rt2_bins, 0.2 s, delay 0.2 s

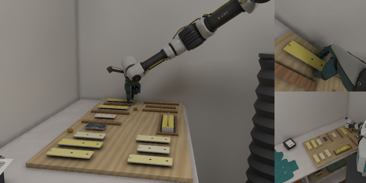R 37 -798 32, -1 -1 -100, -82 -56 2, 49, tips 15 14 124, 23 79 125, 6 79 125, -10 40 66, -21 40 60. Base. Camera 983 113 341, -73 -66 -20, -68 74 2

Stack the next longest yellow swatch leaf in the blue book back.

0 128 128 128 128 128 128 151 128 128 128 128 128 128 128 128 128 128 128 128 128 128 128 128 128 128
